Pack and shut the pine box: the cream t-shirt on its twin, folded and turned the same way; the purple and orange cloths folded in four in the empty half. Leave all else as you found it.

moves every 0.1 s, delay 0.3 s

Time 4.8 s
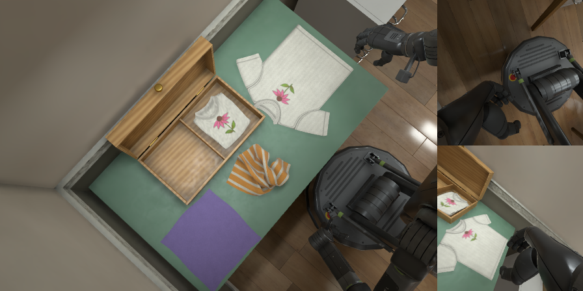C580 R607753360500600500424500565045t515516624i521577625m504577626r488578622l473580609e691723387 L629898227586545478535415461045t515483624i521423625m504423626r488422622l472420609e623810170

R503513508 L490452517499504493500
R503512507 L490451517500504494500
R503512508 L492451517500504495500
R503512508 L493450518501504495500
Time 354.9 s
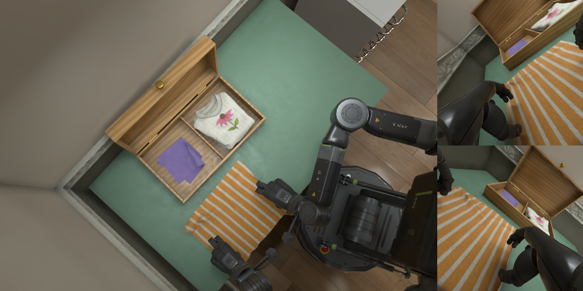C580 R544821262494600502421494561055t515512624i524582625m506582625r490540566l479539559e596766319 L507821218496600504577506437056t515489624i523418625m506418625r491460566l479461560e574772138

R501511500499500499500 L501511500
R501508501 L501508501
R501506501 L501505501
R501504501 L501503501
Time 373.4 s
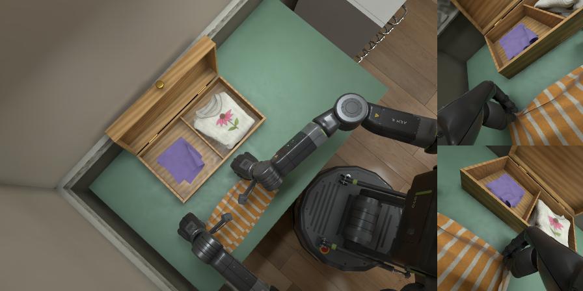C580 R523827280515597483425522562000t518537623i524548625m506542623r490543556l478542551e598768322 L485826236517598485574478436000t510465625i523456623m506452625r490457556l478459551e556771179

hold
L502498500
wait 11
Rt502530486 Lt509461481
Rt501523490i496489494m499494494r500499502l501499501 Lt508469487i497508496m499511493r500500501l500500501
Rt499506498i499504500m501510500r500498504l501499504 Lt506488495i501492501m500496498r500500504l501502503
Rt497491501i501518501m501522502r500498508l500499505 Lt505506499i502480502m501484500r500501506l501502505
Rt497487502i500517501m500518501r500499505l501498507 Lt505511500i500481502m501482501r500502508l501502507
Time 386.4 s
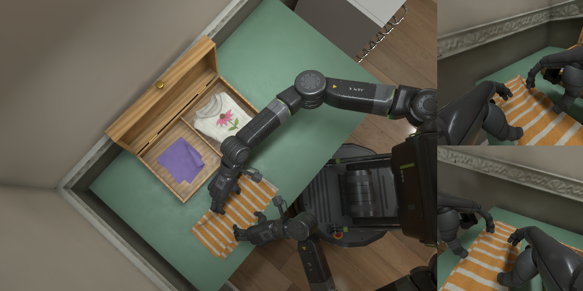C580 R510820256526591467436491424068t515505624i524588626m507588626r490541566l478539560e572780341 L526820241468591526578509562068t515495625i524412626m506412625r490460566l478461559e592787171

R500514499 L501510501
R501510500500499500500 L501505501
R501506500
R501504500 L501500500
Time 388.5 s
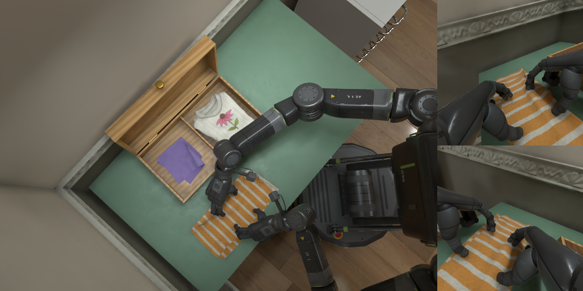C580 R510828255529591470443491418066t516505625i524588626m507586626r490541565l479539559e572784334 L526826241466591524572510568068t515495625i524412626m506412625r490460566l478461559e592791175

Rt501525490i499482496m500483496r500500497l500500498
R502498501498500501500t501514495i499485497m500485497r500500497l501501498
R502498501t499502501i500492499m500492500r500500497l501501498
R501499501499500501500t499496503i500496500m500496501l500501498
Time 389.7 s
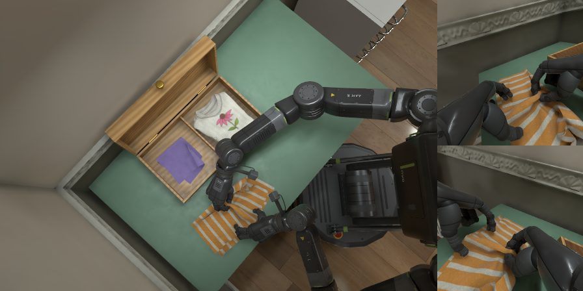C580 R510829255525591466443485419000t517543621i523558624m506557623r490542556l478541551e574786337 L526826241466591524572509568068t515495625i524412626m506412625r490460566l478461559e592791175

R501501501t502523488i498484494m499485493
Rt502524487
Ri497484493
Ri496483493m503492496
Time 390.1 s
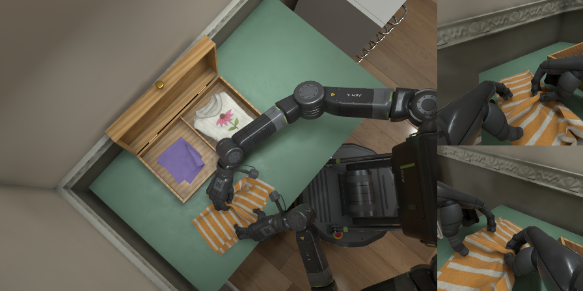C580 R510829255525590465443484419000t517544621i523558625m505554623r490543556l478542551e574787337 L526826241466591524572509568068t515495625i524412626m506412625r490460566l478461559e592791175

Rt502522488
Rm502491496
Rt502523488i497482493m500489495
Ri497482492
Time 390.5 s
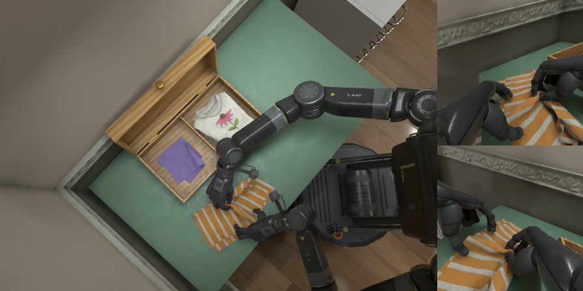C580 R510829255525590465443484419000t517546620i523558625m504550621r490543556l478542551e574787337 L526826241466591524572509568068t515495625i524412626m506412625r490460566l478461559e592791175

Rt501524487
R501501501
hold
Ri494482492
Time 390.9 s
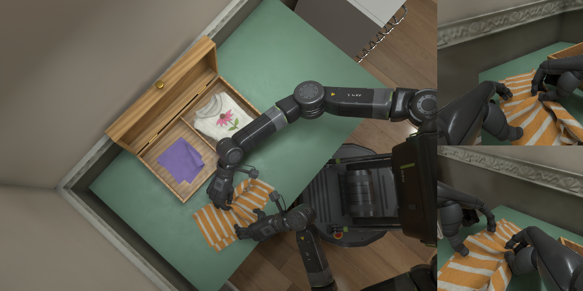C580 R510829255525590465443484419000t518547621i526558625m503548621r490543556l478542551e574787337 L526826241466591524572509568068t515495625i524412626m506412625r490460566l478461559e592791175

hold
hold
Ri497481492
hold
L500499501
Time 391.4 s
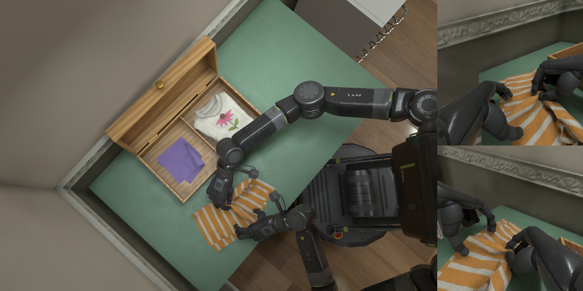C580 R510829255525590465443484419000t517547620i521558626m503548621r490543556l478542551e574787337 L526826241466591524572509568068t515495625i524412626m506412625r490460566l478461559e592791175

L499500503
Ri499480491 L499501505
L499503505
L500505503
L500505501
Ri495481492 L501504500500499500500
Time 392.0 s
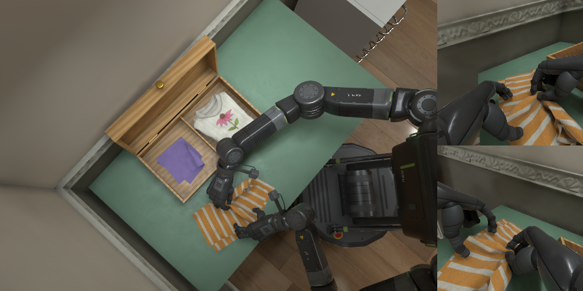C580 R510829255525590465443484419000t518547621i524558626m503548621r490543556l478542551e574787337 L525827242466591524572510568068t515495625i524412626m506412625r490460566l478461559e591792176

hold
hold
L500503501499500500500
hold
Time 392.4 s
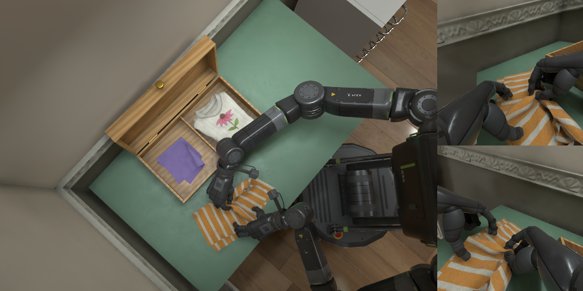C580 R510829255525590465443484419000t518547621i525558626m503548621r490543556l478542551e574787337 L525828243466591524572509569068t515495625i524412626m506412625r490460566l478461559e592792177

Lt500498500i500501500m500502500
Lt500496500i500504500m500505500
L501503500498500501500m500505500
Lt500495500i500504500m500505500
L500503500498499502500i500504500m500505500
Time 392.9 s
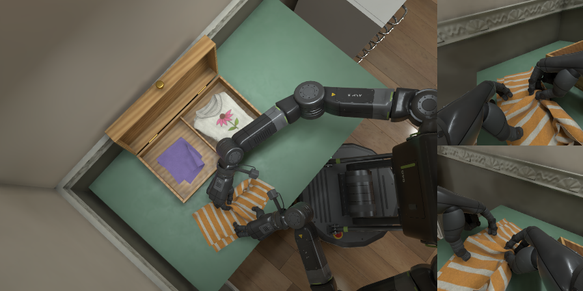C580 R510829255525590465443484419000t518547621i525558626m503547621r490543556l478542551e574787336 L525828243466591524572509569066t515495624i524413626m506414625r490460566l478461559e591792177

L500503500t500495500i500504500m500505500
L500503500498500502500t500495500i500505500m500505500
Lt500494500i500505500m500505500
L500503499498499502500i500505500m500505500
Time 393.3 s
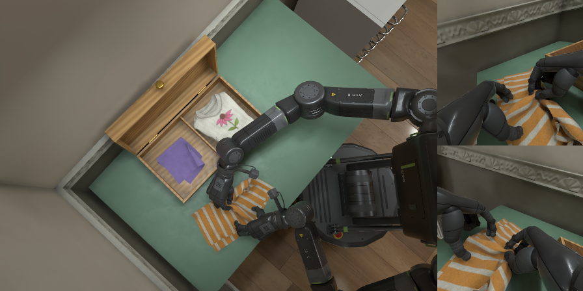C580 R510829255525590465443484419000t518547621i525558626m503547621r490543556l478542551e574787336 L525828243465591523572510569059t515493624i524419626m506420625r490460566l478461559e591793177

L500503499498499502500t499494500i500506500m500505500
Lt499494500i500506500m500505500
L500504499498500501500t499494500i500506500m500505500
Lt499493500i500506500m500505500
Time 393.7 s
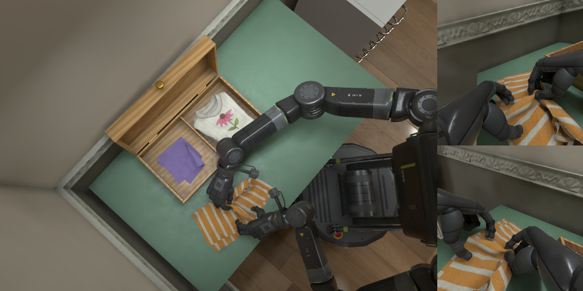C580 R510829255525590465443484419000t518547621i525558626m503547621r490543556l478542551e574787336 L525828243463590522572512568050t516491624i524425626m506427625r490460566l478461559e591793177

L500503499497499502500i500506500m500505500
Lt498493500i500506500m500505500e498499502
L500504499t498493500i500506500m500505500
Lt498493500i500506500m500505500
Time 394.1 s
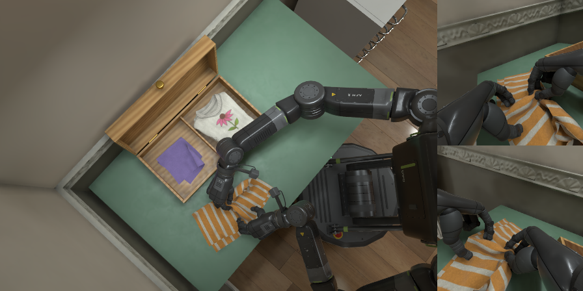C580 R510829255525590465443484419000t518547621i525558626m503547621r490543556l478542551e574787336 L525828243463590521572513568041t517489624i524433626m506433625r490460566l478461559e591793177

Lt498493500i500506500m500505500
Lt498492500i500506500m500506500
Li500507500m500506500
Lt497492500i500507500m500506500
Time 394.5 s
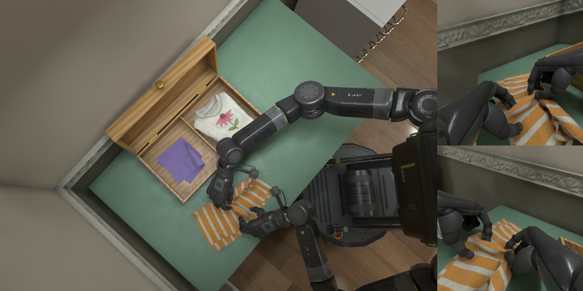C580 R510829255525590465443484419000t518547621i525558626m503547621r490543556l478542551e574787336 L525828244462590521572515568032t517487624i524441626m506439626r490460566l478461559e591792178

Lt497492500i500507499m500506500
Lt497491499i500507498m500506499
Lt497491499m500506499
Lt497491500m500505500
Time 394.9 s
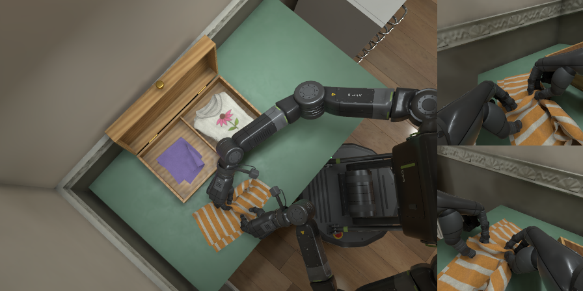C580 R510829255525590465443484419000t518547621i525558626m503547621r490543556l478542551e574787336 L525828244462590520572515568019t518482625i524449626m506447626r490460566l478461559e591792178

Lt498493500
Lt499493500
Lt499493500
Lt500493500
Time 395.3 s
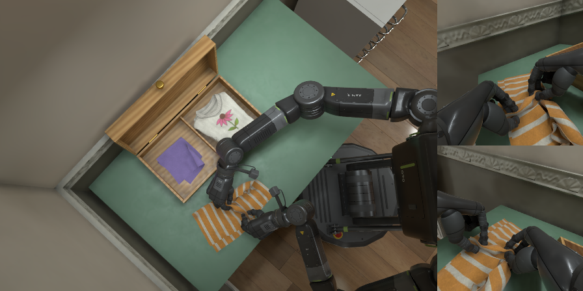C580 R510829255525590465443484419000t518547621i525558626m503547621r490543556l478542551e574787337 L525828243461590520571516569005t516472625i524453624m507452626r490460566l478461559e591792178

Lt500493500i500498501
Lt500492500
Lt500491499
Lt500490497i499504499m499504498
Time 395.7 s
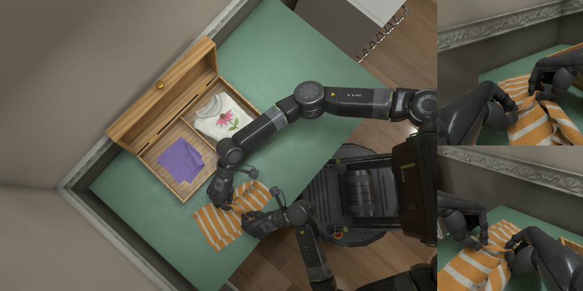C580 R510829255525590465443484419000t518547621i525558626m503547621r490543556l478542551e574787337 L525828243461590519571516569000t515467625i524452625m507452626r490460566l478461559e591792178

Lt502476490i496512495m498510494r500500498l500500498
Lt504464483i494517492m497517490r500500497l501500497
Lt505460479i493518491m497518488r500500497
Lr500500497l501499497
Lr500500497
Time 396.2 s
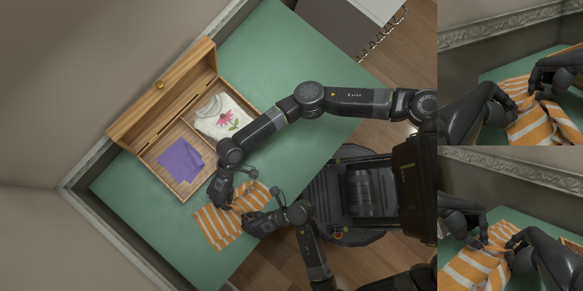C580 R510829255525590465443484419000t518547621i525558626m503547621r490543556l478542551e574787337 L525828243461590519571516569000t516464625i524452625m507452626r490460564l478461558e591792178

Lt504462480r500500497l500500498
Lr500499497l500500498
Ll500499498
R501498501 L502499500r500499497l500499498
R501492501501500499500 L501494499501500499500l500499498
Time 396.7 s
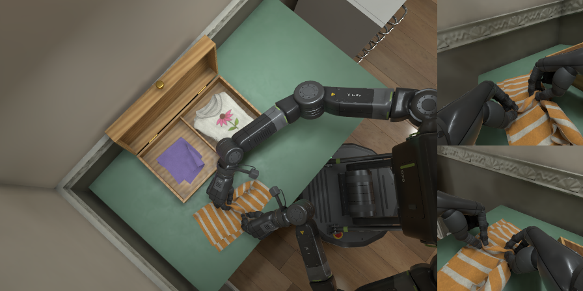C580 R510829255525590465443484419000t518547621i525558626m503547621r490543556l478542551e574787337 L525828243461590519571516568000t516463625i524452625m506452625r490459559l479460554e591792178

R501486501502501499500e496489503 L500487499501501498500r500499498
R501480500502501499500t500516492i496484494m502495498e496486504 L500481498t504466483i494515492m498516490l500499499
R502480501502501499500t499509497i497488496m503499500r500500499l500500499e496487503 L501480499501501499500t502473489i495511495m498513493r500499498l500499499
R502479500501501498500t499506498i497490496m503500500e497489502 L500480499502501499500t501480493i497508497m499509496l500499499
R502481500501502499500t498508497i497489496m501498499e497489502 L500481499502502498500i498509496m499509495r500499499
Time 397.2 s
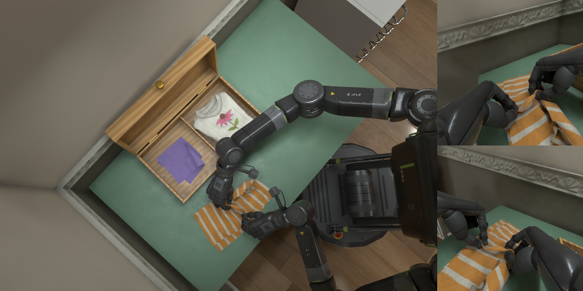C580 R510825256526591466443486419000t518547621i525558626m503547621r490543556l478542551e573783338 L525825243463591521572514568000t516462625i524453625m506452625r490458557l478459551e590790177

R501483500501502499500t498508497 L500483499501502498500i499510496
R501488501r500500501l501500501 L500487500501502499500
R501494501501501499500 L501494500
hold
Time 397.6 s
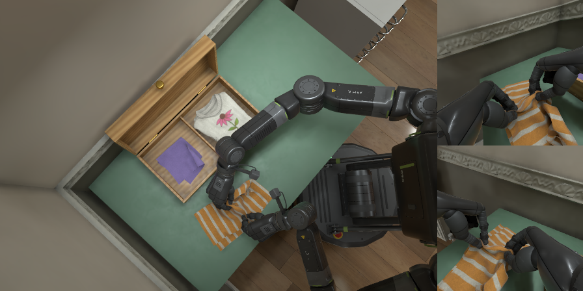C580 R510818256526591467441488420000t519547621i524559626m506548623r490543555l478542550e572779340 L525818242465591523574511567000t515463625i523451625m506452626r490457555l478458550e589787175

R501499500500500500500
hold
hold
hold
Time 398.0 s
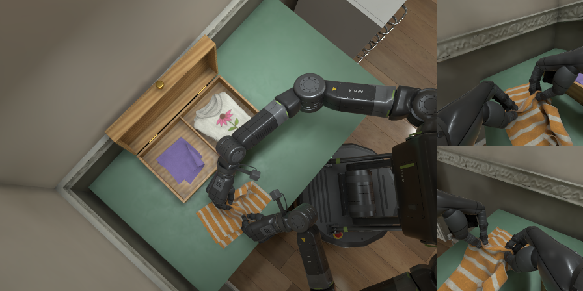C580 R510816256527591468440490421000t519547622i524559626m505548623r490543556l478542551e571778340 L525816242466591524575510566000t515463625i524452625m506452626r490457555l478458550e589786175

hold
R501499499 L501500500
hold
hold
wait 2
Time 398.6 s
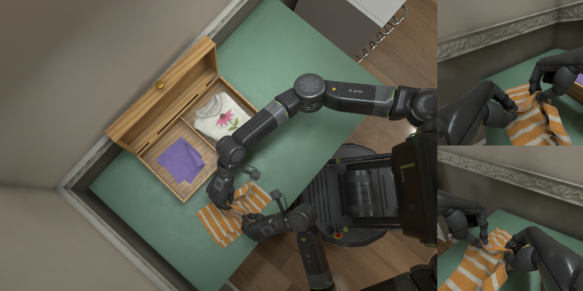C580 R510816256527591468440489421000t519547622i524559626m505548623r490543556l478542551e571778340 L525816242466591524574510566000t515463625i524452625m506452626r490457555l478458550e589786175

hold
R501490500500501500500 L501490500
R501480501 L501480500500501500500
R501472501501502500500 L500472500501502500500e495485498
R501470501501502499500 L501471499501502499500
R501468501501503499500 L500468499501503499500
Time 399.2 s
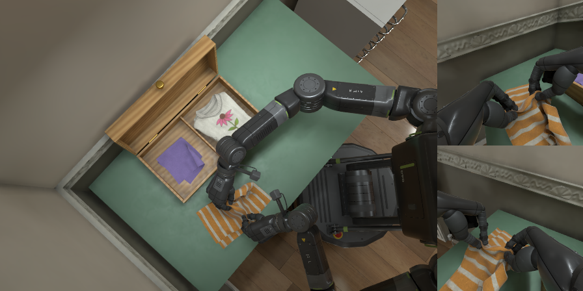C580 R510813256527591467439490421000t519547622i524559626m505548623r490543556l478542551e571777340 L524812242466591524575510566000t515463625i524452625m506452626r490457555l478458550e589785175

R502466501501505499500 L499467499500505499500
R503465503501508500500 L497465499500508499500
R503466505501511500500 L496466499500511499500
R503472506500513500500e502482515 L494471499501514500500e501483489
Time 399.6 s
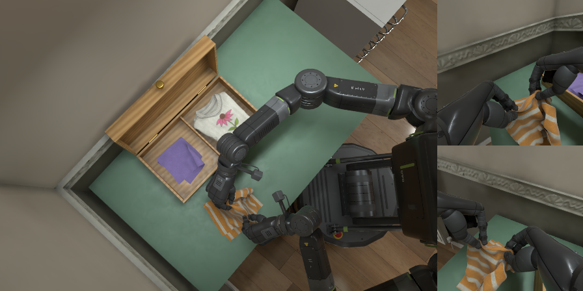C580 R510800256526591468436491424000t519547622i524559626m505548623r490543556l478542551e570770342 L524800242468591527578509562000t515463625i524452625m506452626r490457555l478458550e587779174

R502480506500515499500 L493480499501515500500
R502487506500515499500 L492487499500515500500
R502490506500516500500 L491490500500516500500
R503492507500517500500 L491492500500517500500
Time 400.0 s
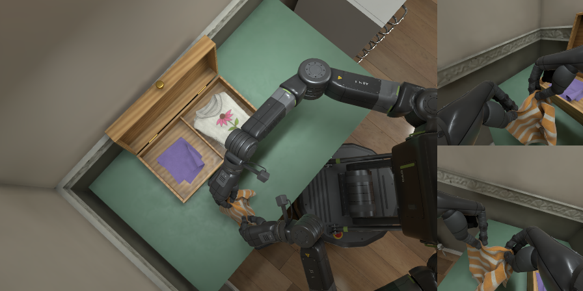C580 R511790258521591464424492436000t519547622i524559626m505548623r490543556l478542551e571763348 L522789242474591532587508548000t515463625i524452625m506452626r490457555l478458550e588773170

R503492507500517500500 L491493501501517500500
R503494507500517499500 L491494501501517500500
R503496506500517499500 L490496502500517500500
R504498505500517500500 L490498503500517500500
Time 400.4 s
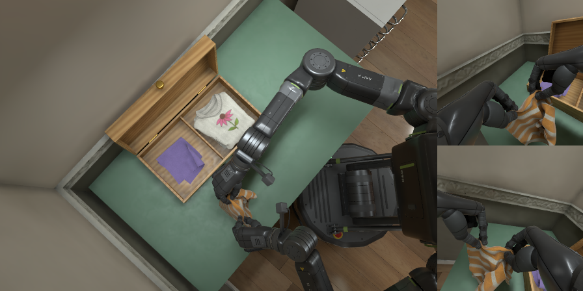C580 R511786260512591460411492455000t519547622i524559626m505548623r490543556l478542551e573760354 L518786242483591537596507527000t515463625i524452625m506452626r490457555l478458550e589771167

R504498505500518500500e502492504 L490497504500517500500
R504498506501518500500 L490497504500518500500
R504497505501518500500 L490497504500518501500
R503498504500517500500 L490499504500517500500
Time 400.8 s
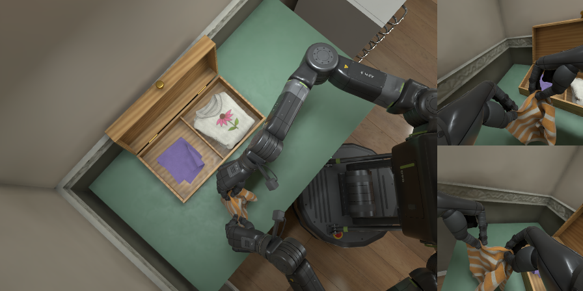C580 R512786263503591459403493477000t519547622i524559626m505548623r490543556l478542551e574757356 L514785243493591540600507503000t515463625i524452625m506452626r490457555l478458550e589771166

R503498503500517500500 L490499504500517500500
R503499503500517499500 L490499505500517500500
R504499502500517499500 L490499505500516500500
R503499502500516499500 L491499506500516500500
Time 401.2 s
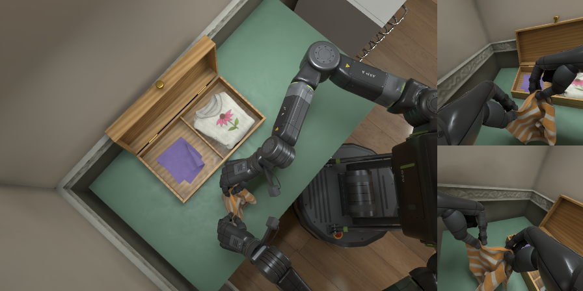C580 R512785265493591459400493501000t519547622i524559626m505548623r490543556l478542551e573755356 L510785245503591541598506479000t515463625i524452625m506452626r490457555l478458550e587770170

R503499502500515500500e496495490 L492498505500516500500
R503499502500515500500 L492499506500515500500
R503499501500515500500 L492499506500514500500
R503499500500514499500 L493499507500514500500
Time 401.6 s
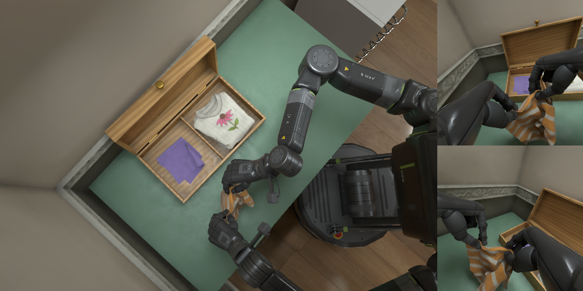C580 R513785266485591462403494524000t519547622i524559626m505548623r490543556l478542551e572754352 L506785247513591539590506458000t515463625i524452625m506452626r490457555l478458550e583769176

R502499500500513500500 L493498506499513501500
R502499501500512500500 L494499506499512501500
R502499501500512500500 L494499505499512500500
R502498501500511499500 L495498505500511500500
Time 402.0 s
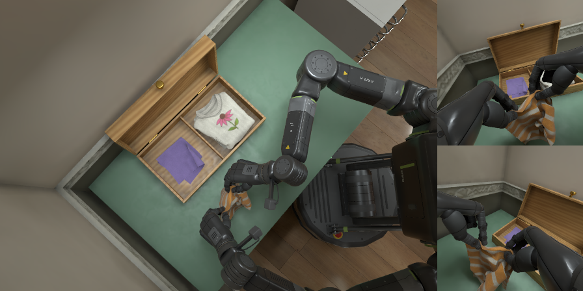C580 R513785266478591465410494542000t519547622i524559626m505548623r490543556l478542551e570753347 L503785249520591536580506441000t515463625i524452625m506452626r490457555l478458550e579766185

R502498500500509500500 L496498505500509500500
R502498500500506500500 L499499503500506500500
hold
hold
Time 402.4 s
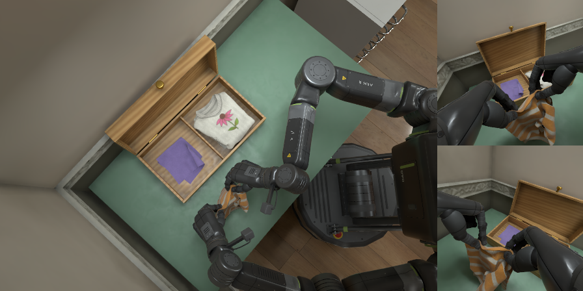C580 R513785266473591469417495556000t519547622i524559626m505548623r490543556l478542551e569753343 L500785251525591532571505429000t515463625i524452625m506452626r490457555l478458550e576761196

L501499499
hold
hold
hold
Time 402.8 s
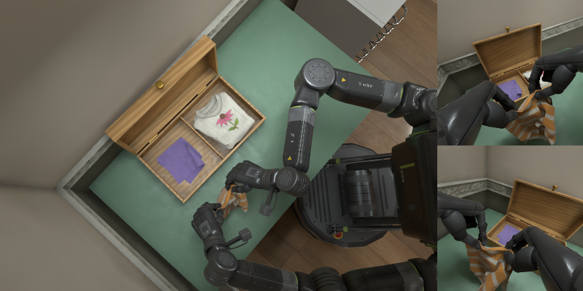C580 R513785266473591469418495557000t519547622i524559626m505548623r490543556l478542551e569753342 L500785251526591532569505428000t515463625i524452625m506452626r490457555l478458550e576760198

hold
hold
hold
hold
